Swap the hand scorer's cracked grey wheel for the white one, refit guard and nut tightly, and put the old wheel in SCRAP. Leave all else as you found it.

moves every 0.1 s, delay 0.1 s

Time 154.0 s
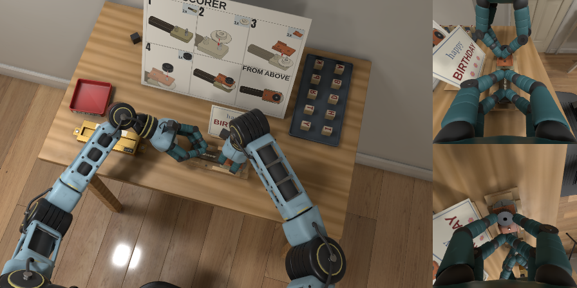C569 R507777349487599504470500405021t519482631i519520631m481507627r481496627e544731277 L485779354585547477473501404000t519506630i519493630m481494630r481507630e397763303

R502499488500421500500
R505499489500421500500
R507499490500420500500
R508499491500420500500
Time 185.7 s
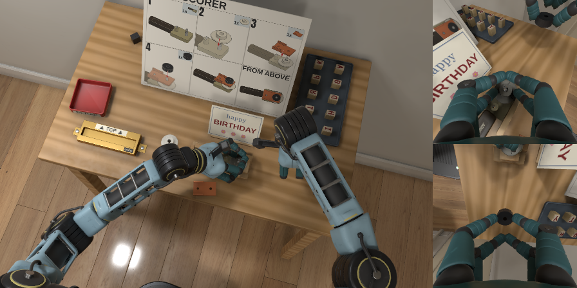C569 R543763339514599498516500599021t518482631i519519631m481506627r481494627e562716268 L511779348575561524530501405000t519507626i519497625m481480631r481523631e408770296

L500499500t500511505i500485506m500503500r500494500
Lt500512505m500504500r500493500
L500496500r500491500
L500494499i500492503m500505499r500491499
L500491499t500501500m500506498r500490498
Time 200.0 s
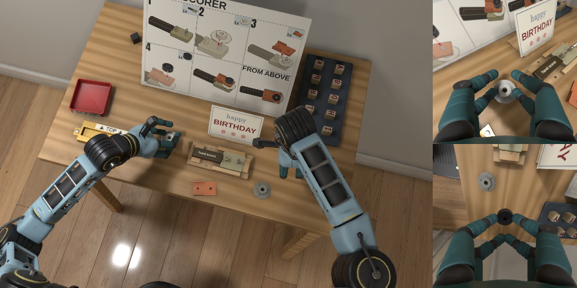C569 R543763339514599498516500599021t518482631i519519631m481506627r481494627e562716268 L466779365561565545559500420019t519517631i519482631m481479632r481521632e380767289

L540476485500520500500m500516494e523495525
L555470479500527500500r500484494e534492533
L566468475500532500500m500517494r500483494e544489538
L574471472500533500500e553487537
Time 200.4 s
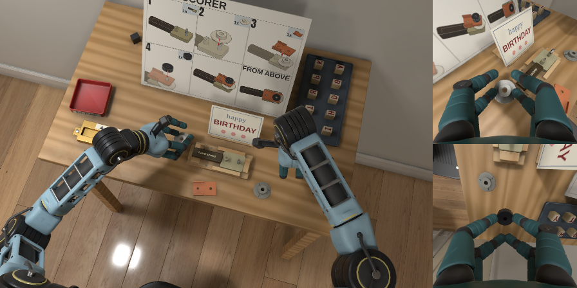C569 R543763339514599498516500599021t518482631i519519631m481506627r481494627e562716269 L479773360569565531541500409019t519517631i519482631m481479632r481521632e389765298

L577478471500532500500m500518493r500482493e558486532
L573490472500529499500e556487524
L563502475500526499500m500519493r500481493e550489517
L545511481500518499500
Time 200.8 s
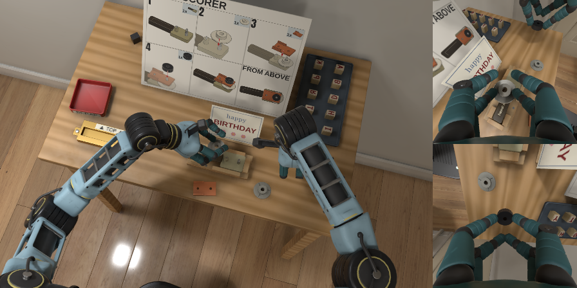C569 R543763339514599498516500599021t518482631i519519631m481506627r481494627e562715268 L502767351576565506508500400019t519517631i519482631m481479632r481521632e406761307

L527515488m500520492r500480492
L512512494m500521492r500479492
hold
Lm500522491r500478491
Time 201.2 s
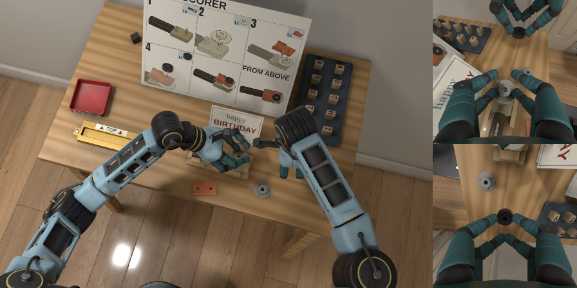C569 R543763339514599498516500599021t518482631i519519631m481506627r481494627e562716268 L512771348576565497496500400019t519517631i519482631m481479632r481521632e411761307

hold
Lm500523491r500477491
Lm500524490r500476490
hold
Lm500525490r500475490
hold
Lm500526489r500474489
hold
Lm500527488r500473488
L499501498
L499503498m500528488r500472488
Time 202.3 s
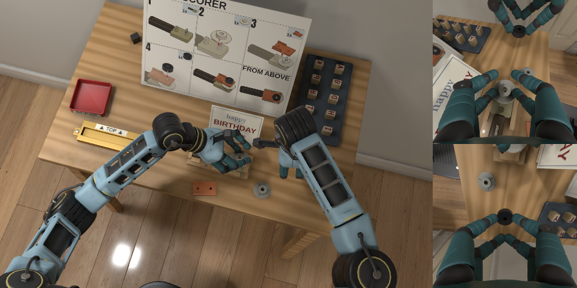C569 R543763339514599498516500599021t518482631i519519631m481506627r481494627e562716268 L512771348576565497496500400019t519517631i519482631m481479632r481521632e411761307

L499505498m500528487r500471487
L499506499m500529487
L499507499r500470487
L499507499m500530486r500470486
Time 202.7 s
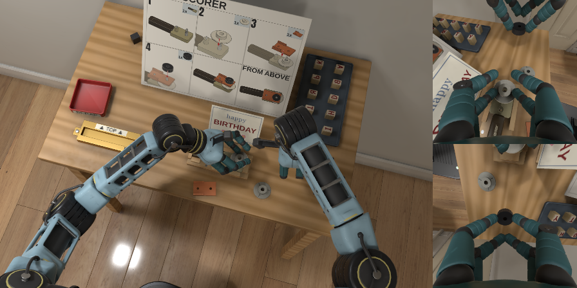C569 R543763339514599498516500599021t518482631i519519631m481506627r481494627e562716268 L512773347576565497496500400019t519517631i519482631m481479632r481521632e411761306

L500507499r500469486
L500507499m500531486
L500507499m500531485r500468485
L499507499m500532485
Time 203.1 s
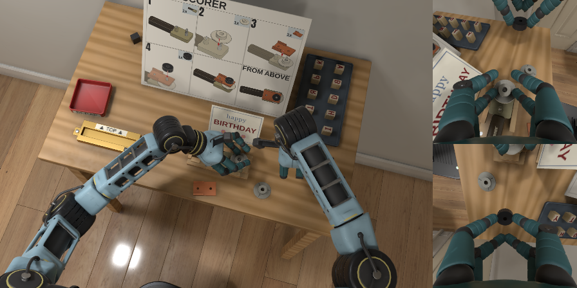C569 R543763339514599498516500599021t518482631i519519631m481506627r481494627e562716268 L512776347576565497496500400019t519517631i519482631m481479632r481521632e410762306

L499507499m500532484r500467484
L499507499m500533484
L499507499r500466484
L499507499m500534483r500466483
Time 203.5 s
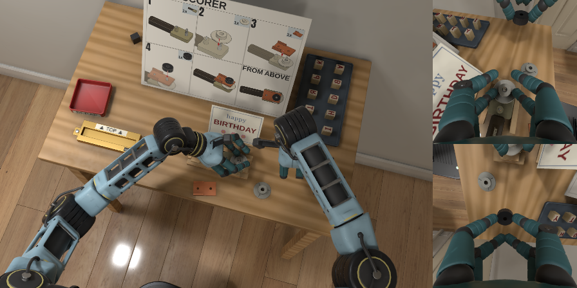C569 R543763339514599498516500599021t518482631i519519631m481506627r481494627e562716268 L512778347576565497496500400019t519517631i519482631m481479632r481521632e410763305

L500506499r500465483
Lm500535482r500465482
Lr500464482
L500499499m500536482
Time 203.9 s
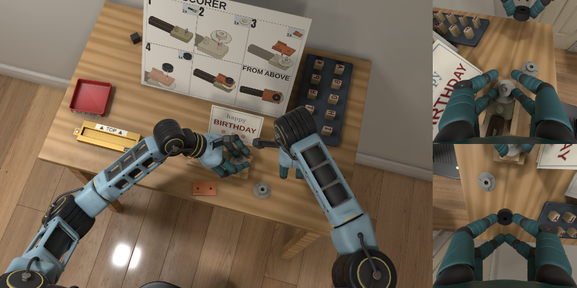C569 R543763339514599498516500599021t518482631i519519631m481506627r481494627e562716268 L512779347576564497497500400019t519517631i519482631m481479632r481521632e410763305

Lm500536481r500463481
hold
Lm500537480r500462480
hold
Lm500538480r500462479
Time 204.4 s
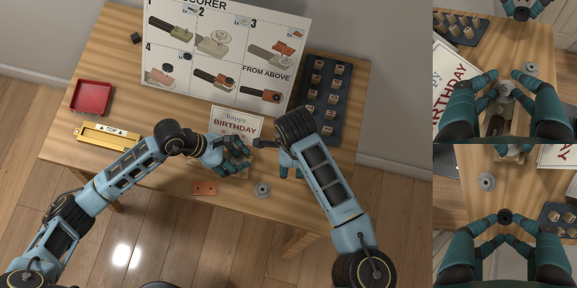C569 R543763339514599498516500599021t518482631i519519631m481506627r481494627e562716268 L512779347576565497496500400019t519517631i519482631m481479632r481521632e410763305

Lt500510500i500491500m500530483r500470483
Lt500514500i500487500m500525486r500475486
L499498499m500523487r500477487
Lm500521488r500478488
Lm500520489r500480489
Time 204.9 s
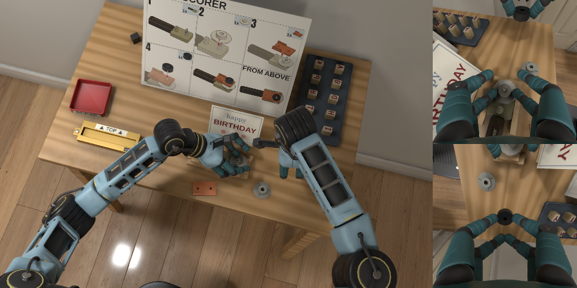C569 R543763339514599498516500599021t518482631i519519631m481506627r481494627e562716268 L512779347576565497496500400043t519530631i519471632m481479630r481521630e410763305

Lm500518491r500482491
Lm500517492r500483492
Lm500515493r500485493
Lm500513495r500486495
Lm500512496r500488496
Lm500510497r500489497
Lm500508498r500491497
Lm500506499r500493498
Lm500505500r500494499
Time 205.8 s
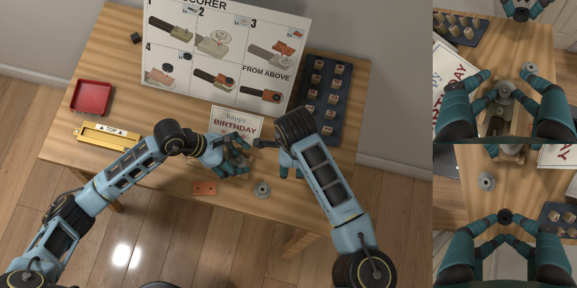C569 R543763339514599498516500599021t518482631i519519631m481506627r481494627e562716268 L512779347576565497496500400046t519531631i519469632m481478629r481522629e410763305

Lm500503500r500496500
Lm500501500r500498500
Lm500499500r500500501
Lm500498501r500502501
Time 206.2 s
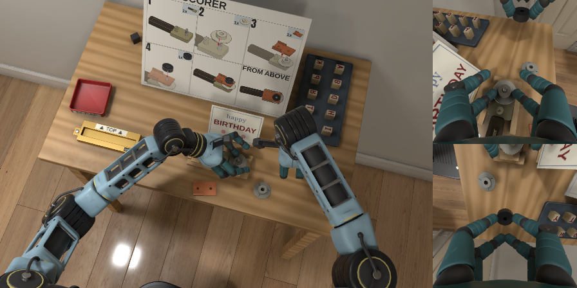C569 R543763339514599498516500599021t518482631i519519631m481506627r481494627e562716268 L512779347576565497496500400046t519531631i519469632m481478629r481521629e410763305

Lm500495501r500504501
Lm500492501r500508501
Lm500493501r500508501
Lm500495501
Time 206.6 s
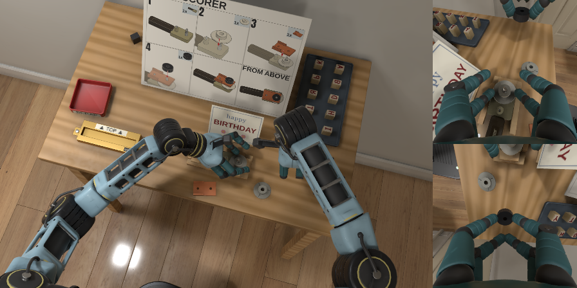C569 R543763339514599498516500599021t518482631i519519631m481506627r481494627e562716268 L512779347576565497496500400046t519531631i519469632m481472631r481528631e410763305

hold
hold
Lm500499500
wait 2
L500496499
L500491499
L500483499
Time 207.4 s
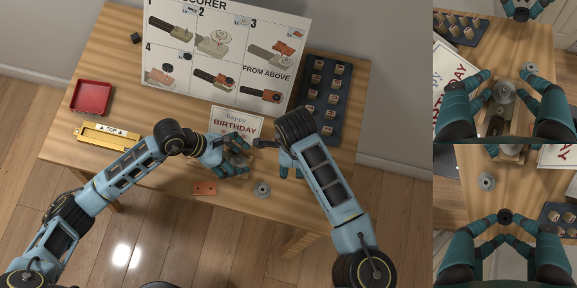C569 R543763339514599498516500599021t518482631i519519631m481506627r481494627e562716268 L512778347576565497496500400046t519531631i519469632m481469631r481530631e410762305

L499477500t500501500i500499500m500499500r500501500
L496475497r500502500
L490478493
L481485486500500498500r500501500
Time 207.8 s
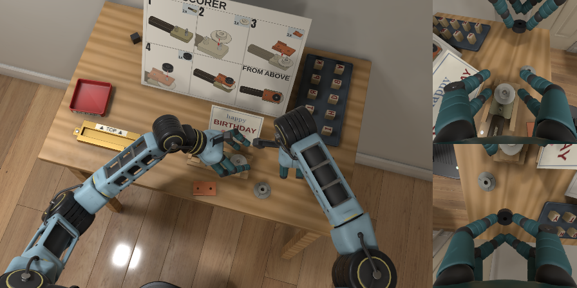C569 R543763339514599498516500599021t518482631i519519631m481506627r481494627e562716268 L511772347576565497497500400047t519532631i519468632m481469631r481531631e409761307

L471494480500500494500
L460505473500499490500e455521470
L452513467500499487500e445524457
L452520466500500488500e445520452
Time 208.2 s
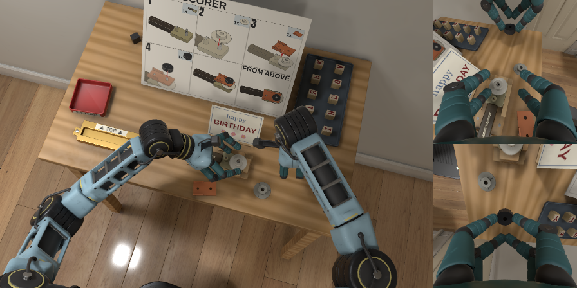C569 R543763339514599498516500599021t518482631i519519631m481506627r481494627e562716268 L502770341580560498498500400047t519532631i519468632m481468631r481532631e396766300

L458525470500500490500
L469525478
L481524486
L491517493
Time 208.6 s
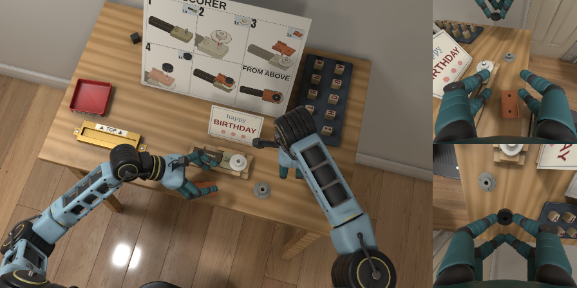C569 R543763339514599498516500599021t518482631i519519631m481506627r481494627e562716268 L489777333586551499498501400047t519532631i519468632m481468631r481532631e383769287

L497510496
hold
hold
hold
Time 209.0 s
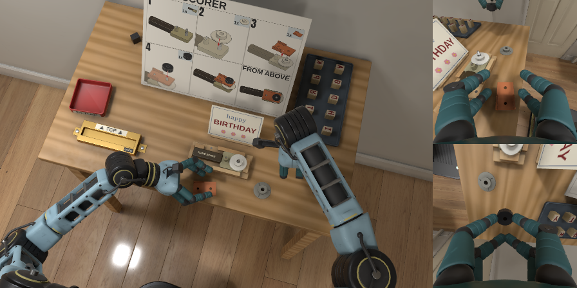C569 R543763339514599498516500599021t518482631i519519631m481506627r481494627e562716269 L488780331586551498498500400047t519532631i519468632m481468631r481532631e382770286

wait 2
L498503499500500499500
L496507498
L496510498
L497512499
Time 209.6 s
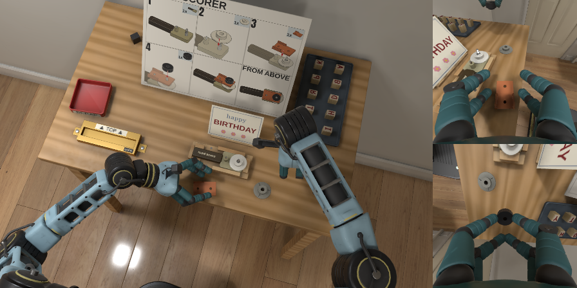C569 R543763339514599498516500599021t518482631i519519631m481506627r481494627e562716269 L487782331587550498498500400047t519532631i519468632m481468631r481532631e381770285

L498511499
L499510499
hold
L500503499
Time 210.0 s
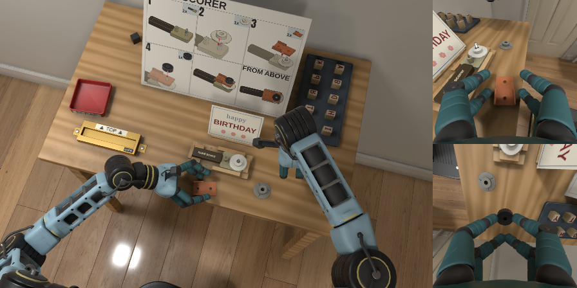C569 R543763339514599498516500599021t518482631i519519631m481506627r481494627e562716269 L487786331587550498498500400047t519532631i519468632m481468631r481532631e381770284

L500501499
hold
Lt500490500i500506500m500505500r500490500
L500500499499500500500
Lt500494500r500499500
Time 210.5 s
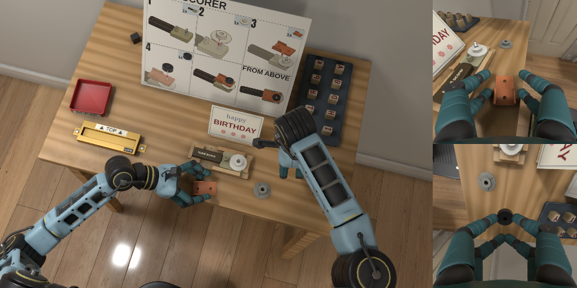C569 R543763339514599498516500599021t518482631i519519631m481506627r481494627e562716269 L487786331587550498498500400037t519525631i519472632m481470631r481530632e381770284

Lt500497500i500506500m500505500r500501500
Li500505500m500505500
Lm500505500
Lm500505500
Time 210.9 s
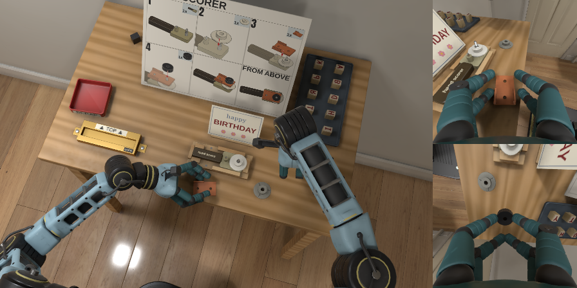C569 R543763339514599498516500599021t518482631i519519631m481506627r481494627e562716269 L487786331587550498498500400029t519522631i519477632m481473631r481531632e381770284

Lt500497499i500505499m500505499r500494499
L500499498t500491497i500513495m500513496r500485496
L500496499t500486495i500521492m500521493r500477493
L500492499t500503501i500496501m500502500r500494500
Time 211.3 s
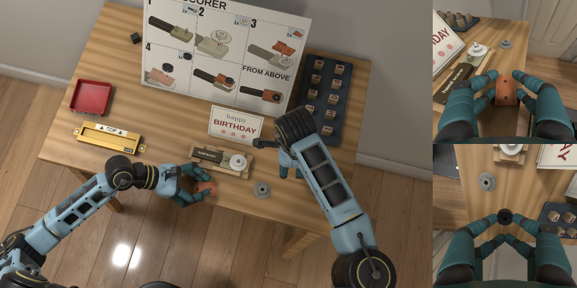C569 R543763339514599498516500599021t518482631i519519631m481506627r481494627e562716269 L487786331587550498498499400009t519514629i519488628m481477631r481526630e381770284

L500488499i500490503r500494500
L500488499m500502501r500493501
L500491499m500504500r500492500
Lm500506500r500492500
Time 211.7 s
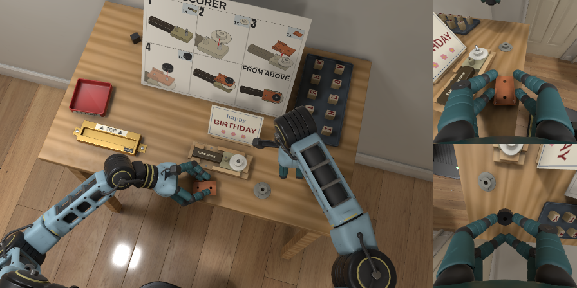C569 R543763339514599498516500599021t518482631i519519631m481506627r481494627e562716269 L487782331587550498498499400025t519521631i519480631m481474632r481525632e381769285

Lm500507499r500492499
Lm500508498r500492498
Lm500509498r500491498
Lm500510497r500491497
Lm500511497
L500499499r500490497
L502495501500501500500m500512497
L505490505501503500500r500489497
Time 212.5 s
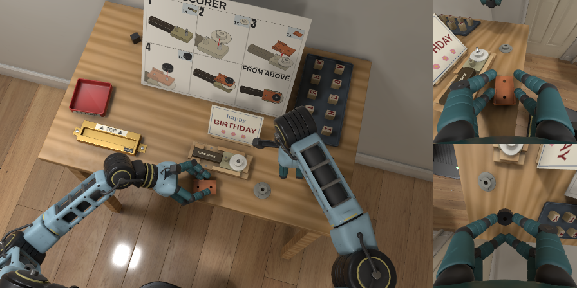C569 R543763339514599498516500599021t518482631i519519631m481506627r481494627e562716269 L487782331587550498498499400026t519522631i519479631m481475632r481524632e381769285

L512481512501506500500m500513496r500488496
L519472519501510500500
L528465528500513500500m500514496r500487496e544488545
L535462535500515500500m500514496e555481550
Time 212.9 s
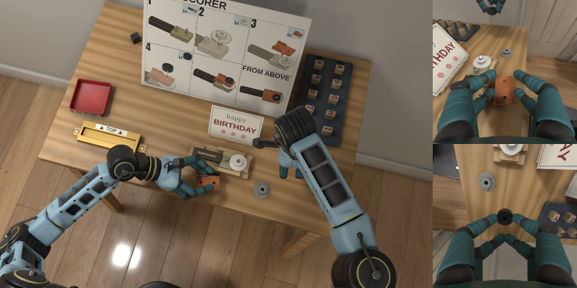C569 R543763339514599498516500599021t518482631i519519631m481506627r481494627e562716269 L491776335586550492491500400026t519522631i519479631m481475632r481525632e388767294

L538473536500515500500m500515496r500486496
L536487533501514500500m500515495r500485495
L526502523m500516495
L516509513
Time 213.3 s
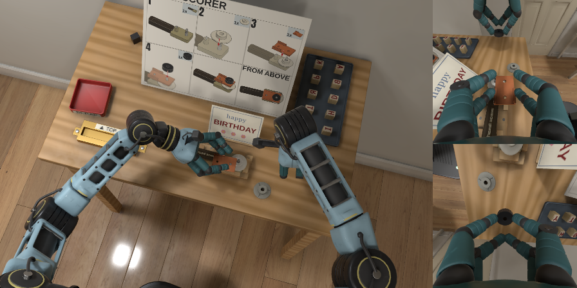C569 R543763339514599498516500599021t518482631i519519631m481506627r481494627e562716268 L501769345584550479476499403027t519522631i519479631m481475632r481524632e402762305

L506510505501501500500m500517495r500484495
Lr500483495
Lm500518494
Lr500482494
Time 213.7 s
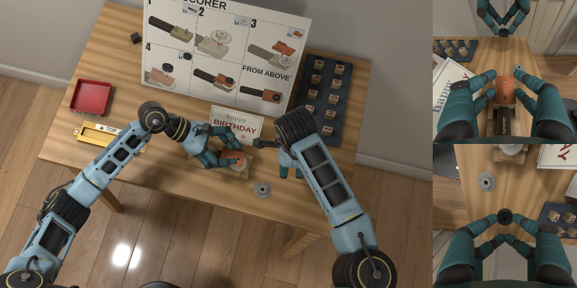C569 R543763339514599498516500599021t518482631i519519631m481506627r481494627e562715268 L505771349583550476472500404027t519522631i519479631m481476632r481524631e407760307

Lm500519494
Lr500481494
hold
Lm500520493r500480494
L500499499
Lm500521493r500479493
hold
Lm500522493r500478493
L500500499m500522492
L500502500r500477492
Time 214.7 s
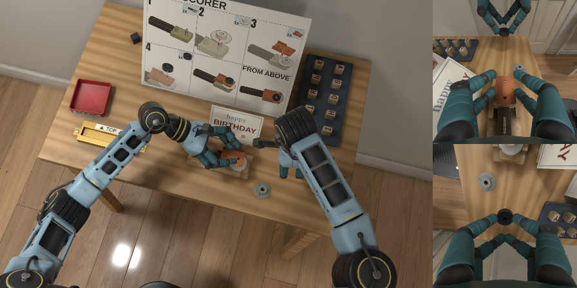C569 R543763339514599498516500599021t518482631i519519631m481506627r481494627e562716268 L505772349583550476472500404027t519522631i519479631m481476631r481524631e407760307

L500504500m500523492
L500505500r500476492
L500506499m500524492
L500506499r500475491
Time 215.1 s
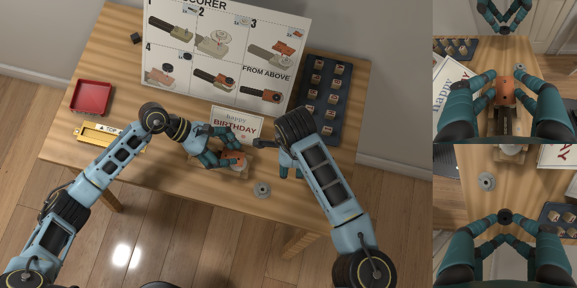C569 R543763339514599498516500599021t518482631i519519631m481506627r481494627e562716268 L505773349583550476472500404027t519522631i519479631m481476631r481524631e408760307

L500506499m500525491
L500505499500501500500r500474491
L500505499
L499505499m500526491
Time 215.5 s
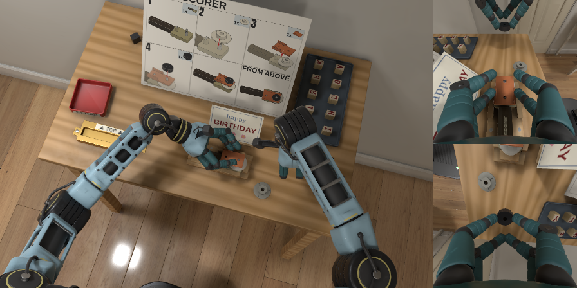C569 R543763339514599498516500599021t518482631i519519631m481506627r481494627e562716268 L505775349583550475472500404027t519522631i519479631m481476631r481524631e408761307

L499505499m500526490r500473490
Lm500527490
hold
Lm500528489r500472489
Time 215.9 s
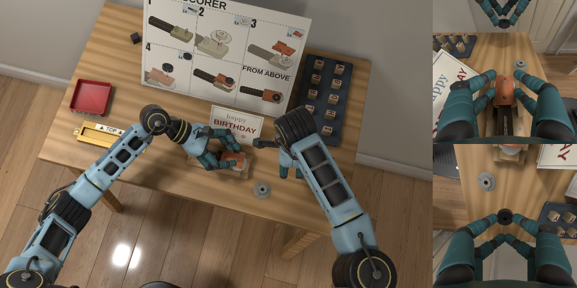C569 R543763339514599498516500599021t518482631i519519631m481506627r481494627e562716268 L505776349583550475471500404027t519522631i519479631m481476632r481524632e408761307

hold
Lr500471489
Lt500506500i500493500m500523491r500477491
L500498499t500512500i500487500m500516493r500484493
Lt500511500m500514494r500486494
Lm500512494r500488494
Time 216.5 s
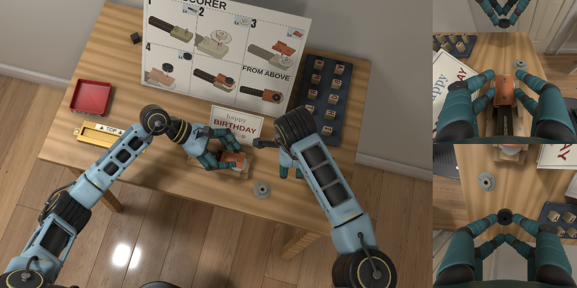C569 R543763339514599498516500599021t518482631i519519631m481506627r481494627e562716268 L505776349583550475471500404042t519529631i519471631m481476631r481524631e408761307

Lm500511495r500489495
Lm500509496r500491496
Lm500508497r500493497
L499499499m500506498r500494498
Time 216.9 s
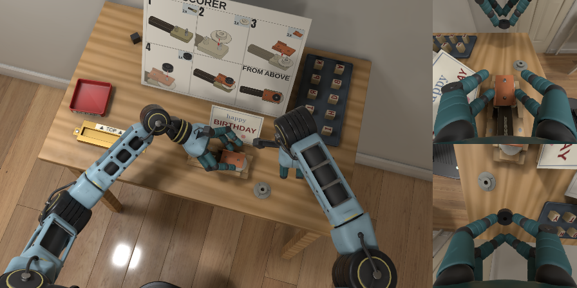C569 R543763339514599498516500599021t518482631i519519631m481506627r481494627e562716268 L506776349583550475471500404051t519534631i519466631m481475629r481525629e408761307

Lm500504499r500496499
Lm500503500r500497500
Lm500501500r500499500
Lm500500501r500501500
L499499499m500499501r500502501
Ri501479492 Lm500497501r500503501
Lm500496500r500505501
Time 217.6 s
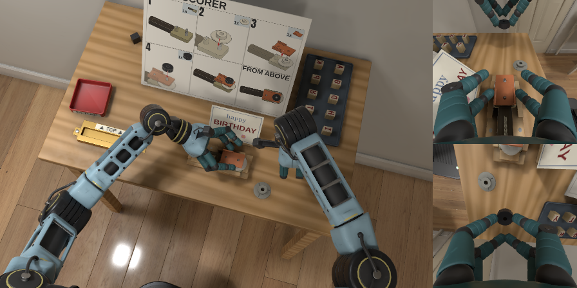C569 R543763339514599498516500599021t518482631i519519631m481506627r481494627e562716268 L505776349583550475471500404051t519534631i519466631m481473630r481527630e408761307

Lm500494501r500506501
Lm500495501
hold
Lm500498500r500502500
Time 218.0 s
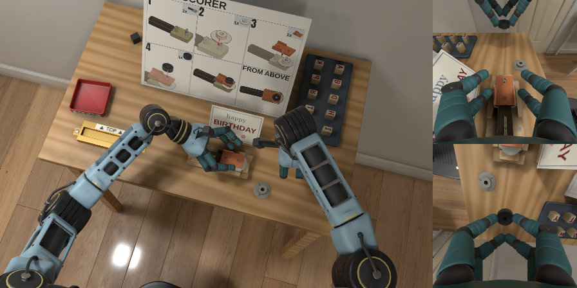C569 R543763339514599498516500599021t518482631i519519631m481506627r481494627e562716268 L505776349583550475471500404051t519534631i519466631m481467631r481533631e408761307

hold
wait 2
R495500500500498500500 L500494499
R488502503500496500500 L498489499t500495500i500505500m500505500r500495500
R475505507500492500500 L493485501
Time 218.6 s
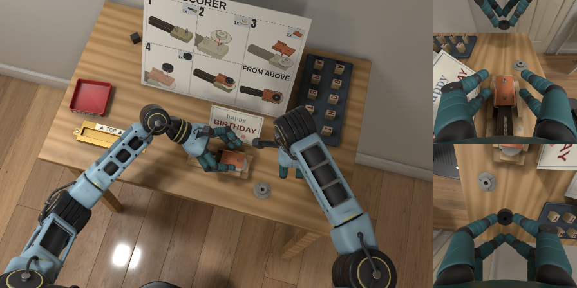C569 R542763339514599498515500599021t518482631i519519631m481506627r481494627e562716269 L505775349583550475471500404050t519533631i519467631m481467631r481533631e408760307

R462508511500487500500 L484485503t500495500i500505500m500505500r500495500
R450512515500482500500 L472491506499499499500t500494500i500505500m500505500r500495500
R443515517500478500500 L461499509499499498500t500494500i500505500m500505500r500495500
R445517516501480500500 L454508511499498497500t500494500i500505500m500505500r500495500e475505492
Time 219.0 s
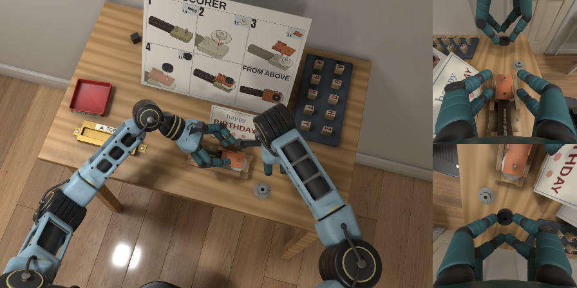C569 R528766344514599500498501600021t518482631i519519631m481506627r481494627e553717275 L498772351584549476472500404036t519525631i519473631m481473631r481527631e403760307

R453517513501485500500 L453513512t500494500i500505500m500505500r500495500e477505491
R467517509501491500500 L463515508t500494500i500505500m500505500r500495500
R480515504 L476513505t500494500i500505500m500505500r500495500
R490511501 L488509502t500494500i500505500m500505500r500495500
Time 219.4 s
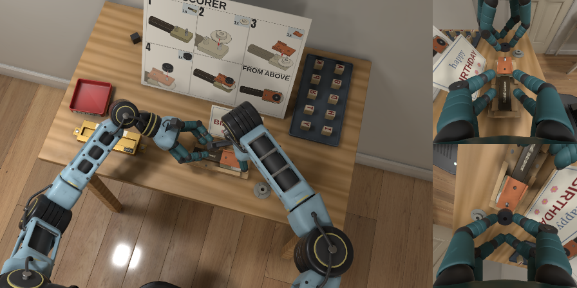C569 R516772348514599502485501599021t518482631i519519631m481506627r481494627e544718279 L486776354585547477473500404023t519518631i519478631m481479631r481522631e396762304

L495505500t500494500i500505500m500505500r500495500
L499501499500500500500t500494500i500505500m500505500r500495500
L500500499t500494500i500505500m500505500r500495500
L500502499t500494500i500505500m500505500r500495500
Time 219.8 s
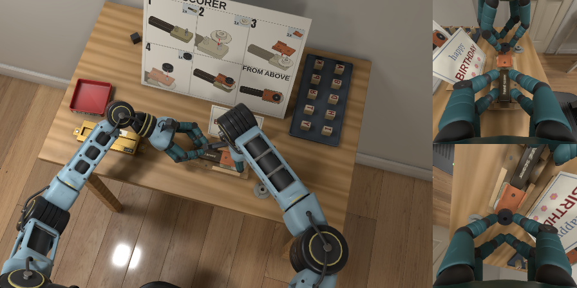C569 R515774348514599502484500599021t518482631i519519631m481506627r481494627e543719279 L484777355585547477473500404010t519511631i519484631m481484631r481516631e396762304

L500504499t500494500i500505500m500505500r500495500
L500506499i500505500m500505500r500495500
L501506499i500505500m500505500r500495500
Li500505500m500505500r500495500
